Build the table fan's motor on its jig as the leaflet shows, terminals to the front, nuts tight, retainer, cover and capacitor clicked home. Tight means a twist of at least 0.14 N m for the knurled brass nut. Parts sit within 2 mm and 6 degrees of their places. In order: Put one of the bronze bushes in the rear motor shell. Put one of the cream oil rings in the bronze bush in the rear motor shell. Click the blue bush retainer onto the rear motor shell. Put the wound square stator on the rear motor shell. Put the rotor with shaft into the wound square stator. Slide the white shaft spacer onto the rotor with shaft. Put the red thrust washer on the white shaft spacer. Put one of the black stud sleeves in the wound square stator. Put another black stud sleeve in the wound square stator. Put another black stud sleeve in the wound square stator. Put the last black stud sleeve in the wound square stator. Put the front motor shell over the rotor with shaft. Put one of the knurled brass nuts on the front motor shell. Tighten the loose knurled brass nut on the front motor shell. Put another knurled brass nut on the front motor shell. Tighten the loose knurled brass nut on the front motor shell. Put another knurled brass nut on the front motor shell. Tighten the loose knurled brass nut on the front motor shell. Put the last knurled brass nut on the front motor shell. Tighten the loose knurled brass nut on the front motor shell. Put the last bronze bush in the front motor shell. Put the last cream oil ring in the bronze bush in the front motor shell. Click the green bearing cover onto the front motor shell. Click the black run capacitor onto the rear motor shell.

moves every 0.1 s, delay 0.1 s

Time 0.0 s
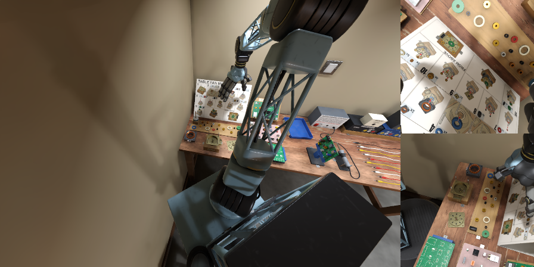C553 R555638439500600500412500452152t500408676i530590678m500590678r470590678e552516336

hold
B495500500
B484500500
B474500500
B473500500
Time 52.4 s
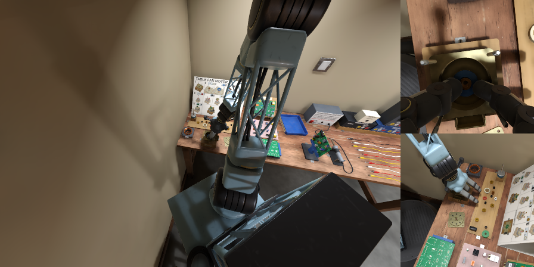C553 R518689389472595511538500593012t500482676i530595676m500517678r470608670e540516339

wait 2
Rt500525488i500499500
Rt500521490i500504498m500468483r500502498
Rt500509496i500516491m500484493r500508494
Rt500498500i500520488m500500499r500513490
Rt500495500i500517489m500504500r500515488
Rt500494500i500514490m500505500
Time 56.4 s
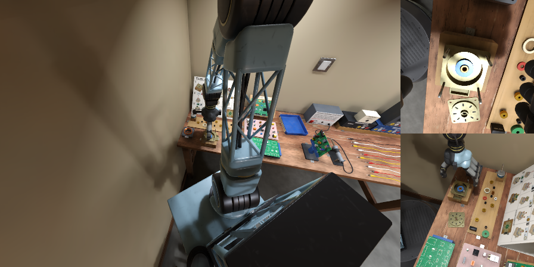C553 R513670391502600500501500600132t500421677i530576679m500576679r470576679e521508322

R486500504501469499500t500506500i500491500m500491500r500496500
R486500505501469499500t500507500i500496500m500496500r500496500
R486500505500469499500t500508500i500497500m500497500r500496500
R486501505500469499500t500501500i500497500m500497500
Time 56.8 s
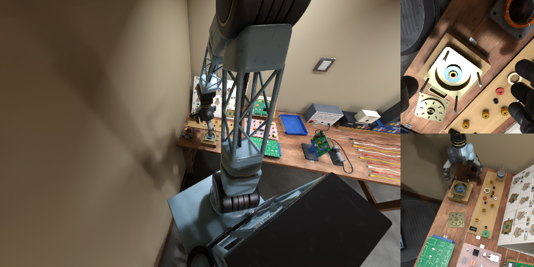C553 R507670393503600502456499590114t500428676i530565678m500565678r470568678e521509324

R486501504500469499500t500497500i500499500m500499500r500499500
R487500504501469499500t500500499r500499500
R487500505501468499500t500505499
R486500505501469500500t500512500i500495500m500495500r500494500
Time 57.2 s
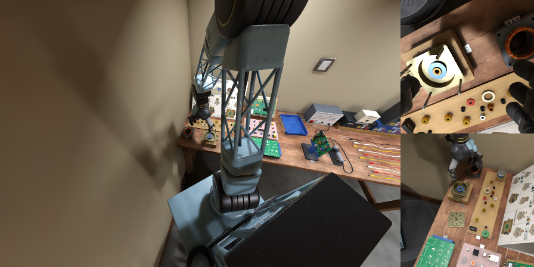C553 R501671395503600504420500561112t500429676i530563678m500564678r470564678e521509326

R486500504500469500500t500502500i500499500m500499500r500499500
R487500504501469500500t500501500i500501500m500501500
R487500505501468500500t500498500m500502500
R487500505501468501500
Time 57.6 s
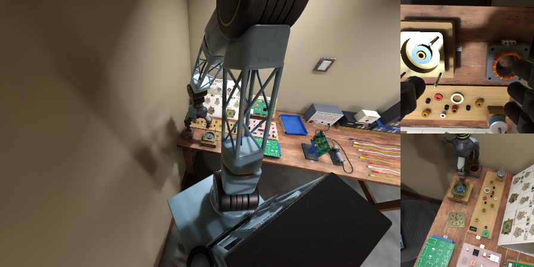C553 R495671397501600506402500518104t500435676i530562678m500562678r470562678e523510328

R487500505501469501500
R487501505501469501500
R486501505501469501500
R486501505501469501500
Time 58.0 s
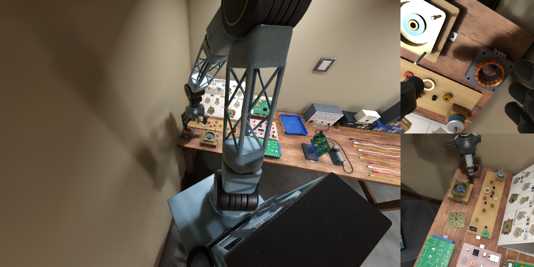C553 R490671400497600507404499472106t500434676i530563678m500563678r470563678e526511331

R487500504501469501500
R488500504501468501500
R489502504501468502500e518507514
R490503504501469502500e519509516
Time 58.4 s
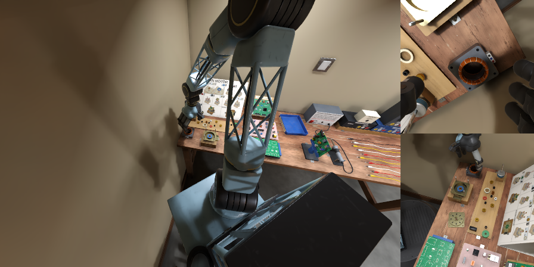C553 R484671401493600506427499432106t500434676i530563678m500563678r470563678e530513336

R491504504501469501500e518510517
R490507504501471501500
R488511504501473501500
R489523504501482501500
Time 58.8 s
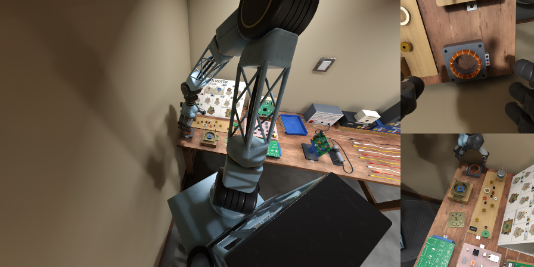C553 R480673403490599503464499407106t500434676i530564678m500563678r470563678e537518343

R492538503
R496541501500499500500
R499533500
R500519500
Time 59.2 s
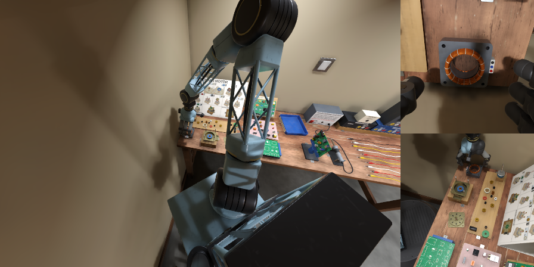C553 R476686404488599502481499402106t500434676i530564678m500563678r470563678e536526355

hold
hold
hold
R500512500
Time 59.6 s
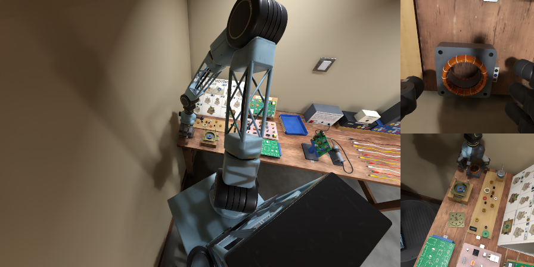C553 R476691404489599502480500402106t500434676i530564678m500563678r470563678e534528359

R500524500
R500526499
R500520499
R500511499
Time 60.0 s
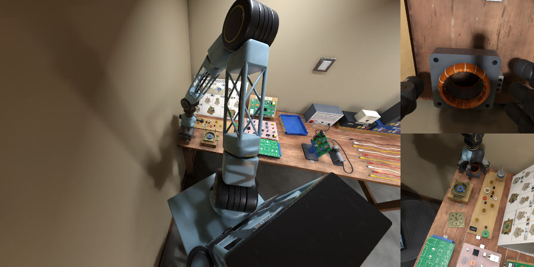C553 R476698404488599502480499402106t500434676i530564678m500563678r470563678e532532363

hold
hold
hold
Rt500503500i500498500m500498500r500498500
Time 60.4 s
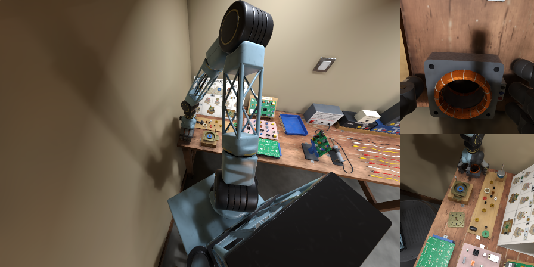C553 R476701404488599502480500402106t500434676i530564678m500563678r470563678e530533365

Rt500507500i500495500m500495500r500494500
Rt500506500
Ri500495500m500495500r500494500
Ri500495500m500495500r500494500
Ri500495500m500495500r500494500
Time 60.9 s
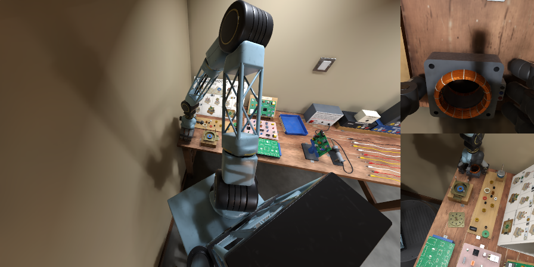C553 R476701404489599502480500402096t500440676i530559678m500558678r470557678e530533365

Rt500502500i500495500m500495500r500494500
Rt500503500i500495500m500495500r500495500
Rt500504500i500495500m500499500r500495500
Rt500504500i500495500m500501500r500495500
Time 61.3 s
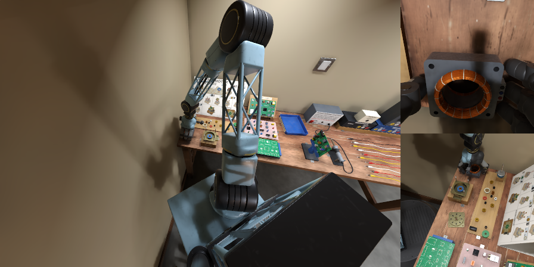C553 R476701404489599502480500402090t500441676i530553678m500554678r470551678e530533365

Rt500499500i500495500r500495500
Ri500495500r500495500
Ri500495500r500500501
Ri500495500
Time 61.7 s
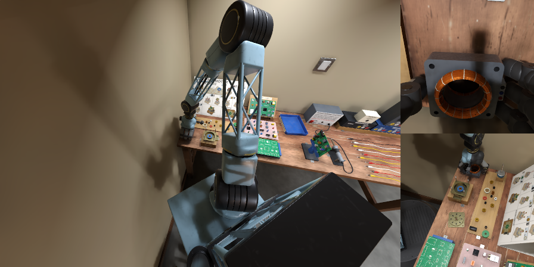C553 R476701404489599502480500402091t500441676i530547678m500555678r470546678e530533365

Ri500499500r500501500
Rt500512500i500495500m500494500r500494499
Rt500524498i500489498m500488499r500488498
Rt500532495i500484497m500483499r500483497
R500497500i500484497
R500481500t500532495i500482497m500482499r500482497
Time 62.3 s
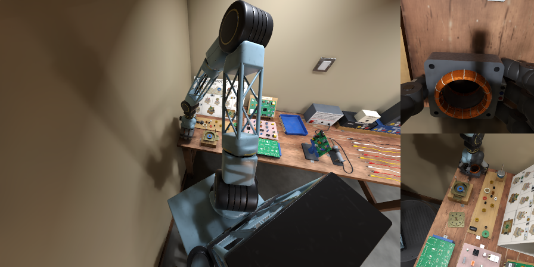C553 R476701404489599502480500402086t500444676i530545678m500553678r470545678e530533365

R501462500
R503447499
R508442497
R520450493
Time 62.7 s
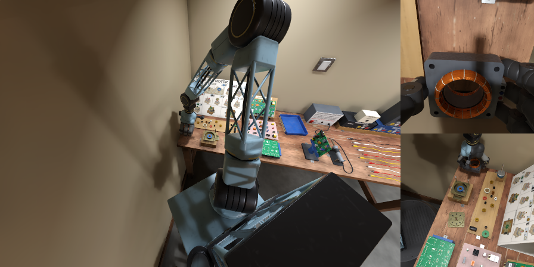C553 R477686404489599502480500402086t500444676i530545678m500553678r470545678e535527357

R532461487e518476457
R539473484e516480459
R540479484e516483462
R542483484500501500500
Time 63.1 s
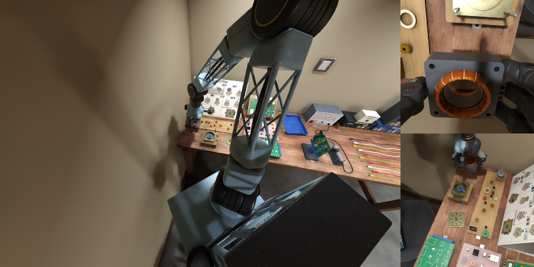C553 R490671398489599502480500402086t500444676i530545678m500553678r470545678e543516339

R541484485
R539485485
R538492485
R538502485
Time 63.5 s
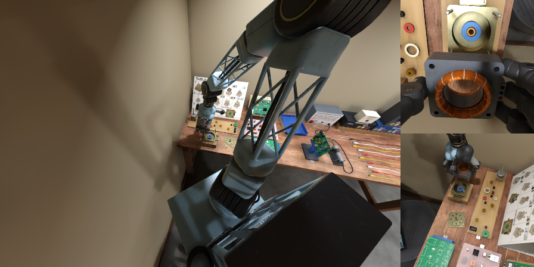C553 R507666392488599503479500402086t500444676i530545678m500553678r470545678e549510324

R527513490499501500500
R512520495
R502516500
R499506500
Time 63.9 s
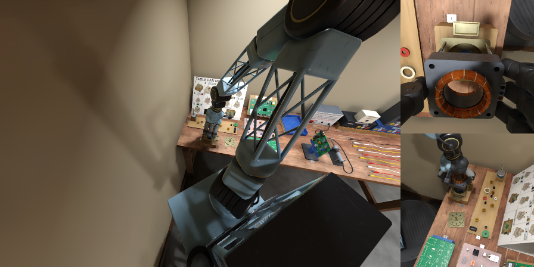C553 R516673388488599502479499402086t500444676i530545678m500553678r470545678e554511323

hold
hold
hold
R500499500
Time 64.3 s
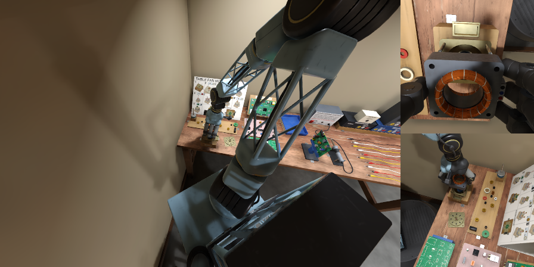C553 R516673388488599502479499402086t500444676i530545678m500553678r470545678e554512325

R500502500
R499504500500499500500
R500504500
R500503499
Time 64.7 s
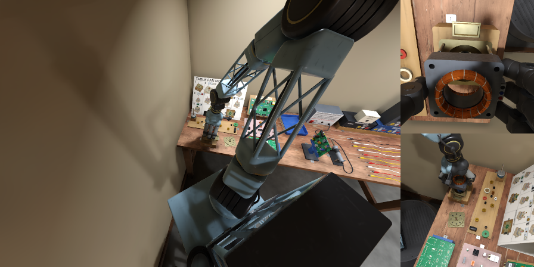C553 R515675388488599502479499402086t500444676i530545678m500553678r470545678e554513326

R500503499
R500502500
hold
hold
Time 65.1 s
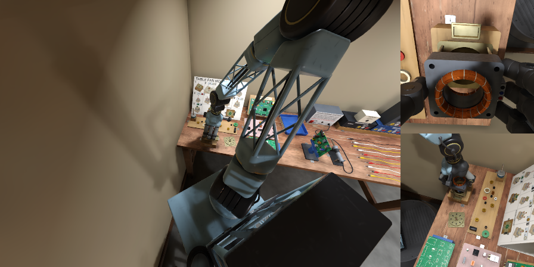C553 R516677388488599502479499402086t500444676i530545678m500553678r470545678e555513329

hold
R500506500
R500515500
R500519500
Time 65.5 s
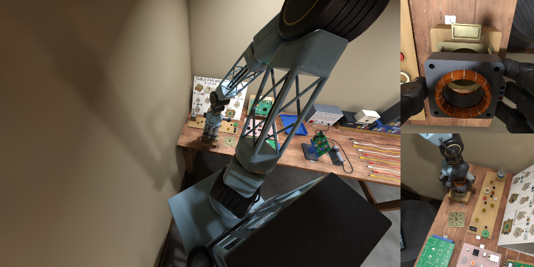C553 R516679388488599502479499402086t500444676i530545678m500553678r470545678e555514330

R500516500
R500512499
R500508500
hold
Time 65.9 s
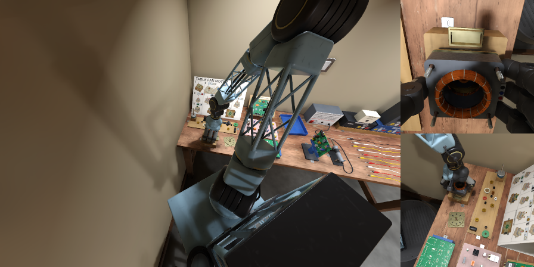C553 R516687388488599502479499402086t500444676i530545678m500553678r470545678e555518337

hold
hold
hold
R500500499t500516499i500491499m500491500r500491499
Rt500499500i500499500m500499500r500499500
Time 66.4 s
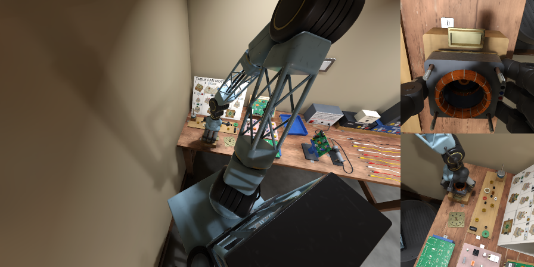C553 R516687388488599502479499402086t500444676i530545678m500553678r470545678e555518339

Ri500501500m500501500r500501500
hold
Rt500501500i500501500m500501500r500501500
Rt500499500i500501500m500501500r500501500
Rt500496500i500506500m500505500r500506500
Rt500492500i500513500m500508500r500513500
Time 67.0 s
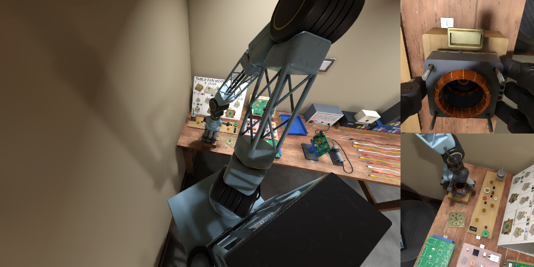C553 R516687388488599502479499402091t500441676i530547678m500555678r470547678e555518339

Rt500489500i500516500m500511500r500516500
Rt500493500m500507500
Rt500498500m500502500
Rt500502500m500499500
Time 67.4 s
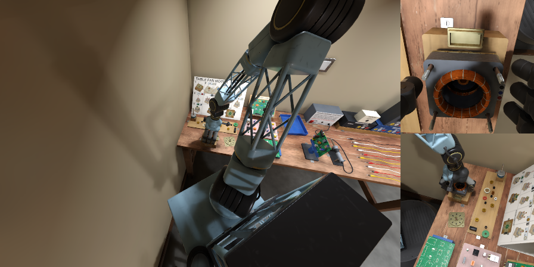C553 R516687388488599502479499402110t500432676i530562678m500565678r470562678e555518339

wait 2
R500493500m500499500
R500482500
R500473500500500499500
R500469500500500498500
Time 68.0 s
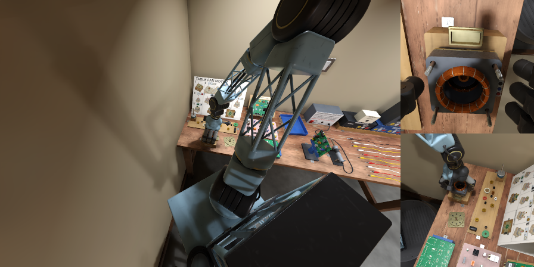C553 R516684388488599502479499402107t500434676i530563678m500564678r470563678e555517335

R499475501499500495500
R498485500498500491500
R498495501498500491500
R499498501
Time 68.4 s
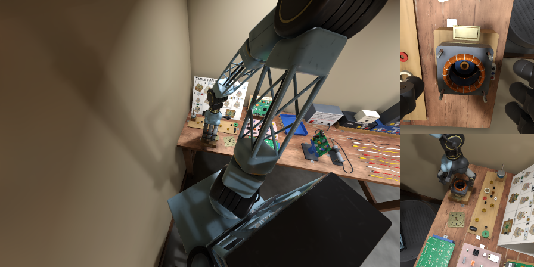C553 R516674388496600501479500402106t500434676i530563678m500564678r470563678e549512327

hold
hold
hold
Rt500499500i500504500m500501500r500504500
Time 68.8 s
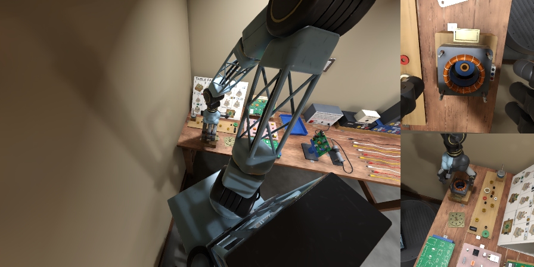C553 R515674388500600500479500402106t500434676i530563678m500564678r470563678e546511327

Rt500492502i500514499m500508501r500514499
Rt500485502i500540493m500517501r500540493
Rt500477500i500549485m500523500r500553482
Rt500484500i500539484m500518499r500539485
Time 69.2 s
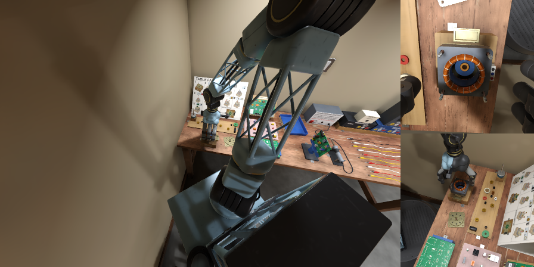C553 R516674388500600500479500402122t500427677i530580678m500572679r470580678e546511327

Ri500522487m500510499r500521487
Rt500493499i500510492r500510492
Ri500508494
Rr500503497
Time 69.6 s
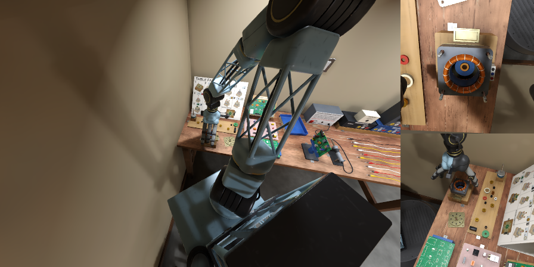C553 R516674388500600500479500402152t500411677i530620661m500591678r470619662e546511327

R498497502t500503500m500496500r500505496
R496492507t500508500m500493500
R493491512500501501500t500510500m500490500
R491495516t500510499m500490499
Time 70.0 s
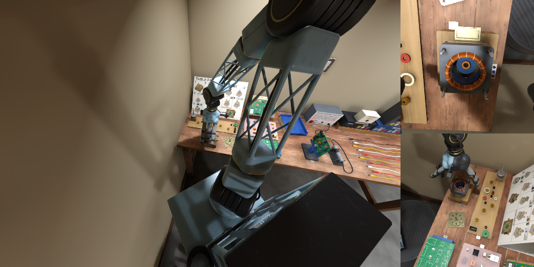C553 R515672390500600500479500402152t500411677i530624657m500586679r470621660e546511327

R489499520500501502500t500509499m500490499
R489501520500501502500t500508499m500490499
R489501520500501502500t500507499m500490500
R489500520500501502500t500506499m500490500
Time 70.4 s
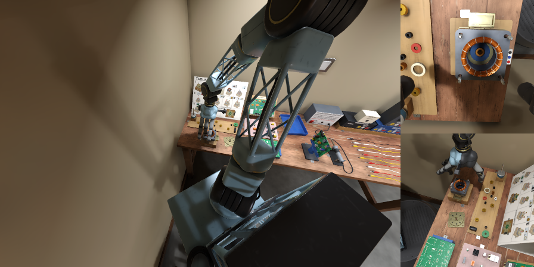C553 R511671397498600500478499403127t500423676i530624657m500573678r470623659e547513332

R489500520t500507500m500489501
R489500519500501502500t500507500m500488500
R488501519t500508500m500488500
R489501520501501502500t500509500m500488500
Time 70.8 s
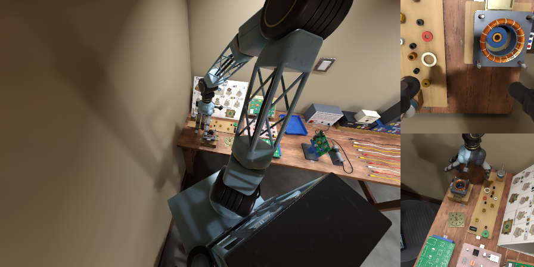C553 R506671406495600499477498403107t500430676i530624657m500560678r470623659e549517339

R489501520t500509500m500489498
R490500520500501502500t500509500m500489493
R489500519500501502500t500509500m500489488
R489501520t500509500m500489485
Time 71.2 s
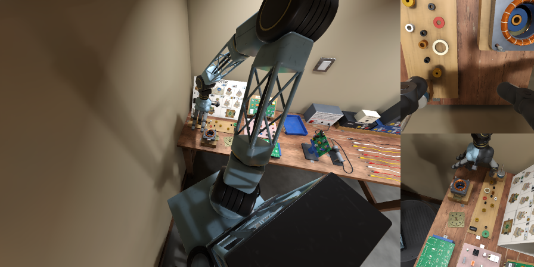C553 R501671414493600499475498403083t500439676i530624657m500545676r470623659e549521345

R489501520501501501500t500509500m500490489
R489501520500501502500t500510496m500490494
R489500519500501502500t500511491m500490498
R489500519501501502500t500511486m500490499
